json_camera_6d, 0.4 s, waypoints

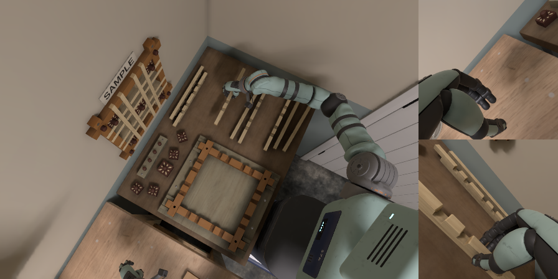R 89 -190 1123, -1 28 96, -89 -44 12, 11, tips 13 26 105, 18 50 106, 3 50 106. L -252 441 891, 0 28 96, 88 46 -13, 25, tips 12 -20 104, 18 -58 105, 4 -58 105. Base. Camera 1091, 0 -28 -96
{"right": {"position": [0.089, -0.190, 1.123], "rotation": [-0.453, 0.856, -0.250, -0.892, -0.438, 0.116], "gripper": 0.011, "thumb": [0.013, 0.026, 0.105], "index": [0.018, 0.050, 0.106], "middle": [0.003, 0.050, 0.106]}, "left": {"position": [-0.252, 0.441, 0.891], "rotation": [0.477, -0.843, 0.250, 0.879, 0.458, -0.133], "gripper": 0.025, "thumb": [0.012, -0.020, 0.104], "index": [0.018, -0.058, 0.105], "middle": [0.004, -0.058, 0.105]}, "base": [0.000, 0.000, 0.000]}

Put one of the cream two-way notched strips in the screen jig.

{"right": {"position": [0.062, -0.056, 1.072], "rotation": [-0.452, 0.855, -0.254, -0.892, -0.436, 0.120], "gripper": 0.000, "thumb": [0.013, 0.030, 0.105], "index": [0.018, 0.048, 0.105], "middle": [0.003, 0.049, 0.105]}, "left": {"position": [-0.253, 0.441, 0.891], "rotation": [0.477, -0.843, 0.250, 0.879, 0.458, -0.132], "gripper": 0.025, "thumb": [0.012, -0.020, 0.104], "index": [0.017, -0.058, 0.105], "middle": [0.004, -0.058, 0.105]}, "base": [0.000, 0.000, 0.000]}
